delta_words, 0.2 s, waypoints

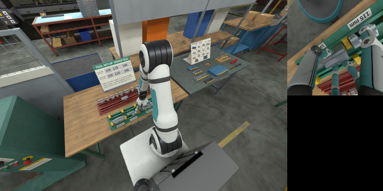R -9 802 481, 0 100 0, -48 0 88, 25, tips 0 -23 146, 90 -29 145, 11 17 145, -11 17 145, -89 -29 145. Camera 877, 0 79 61, 100 0 0

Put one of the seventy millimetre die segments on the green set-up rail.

R down 10 away 1 tipaway 0 close 15t500531479i500500500m498474485r502474485l500500500
